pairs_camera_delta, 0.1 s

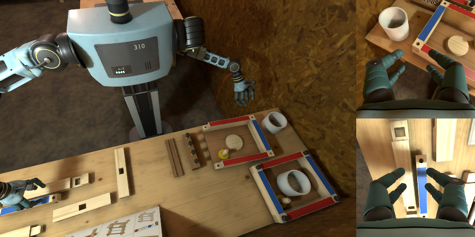R -604 323 692, 12 47 87, 20 85 -49, 41, tips 19 -28 131, 19 28 131, -19 28 131, -19 -28 131. L 401 -102 948, 45 81 37, -73 58 -37, 48, tips 19 32 131, 19 -32 131, -19 -32 131, -19 32 131. Base. Camera 906, 4 -50 -86

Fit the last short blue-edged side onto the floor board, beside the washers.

R: position x=-56 y=+28 z=-11 rotation rx=-1.3 ry=-7.6 rz=+0.6 grip=+1 thumb thumb_x=+0 thumb_y=+0 thumb_z=+0 index index_x=+0 index_y=+0 index_z=+0 middle middle_x=+0 middle_y=+0 middle_z=+0 ring ring_x=+0 ring_y=+0 ring_z=+0 | L: position x=+0 y=+0 z=+0 grip=+1 thumb thumb_x=+0 thumb_y=-1 thumb_z=+0 index index_x=+0 index_y=+0 index_z=+0 middle middle_x=+0 middle_y=+0 middle_z=+0 ring ring_x=+0 ring_y=+0 ring_z=+0 | base forward=+0 left=+0 turn_left=+0.0
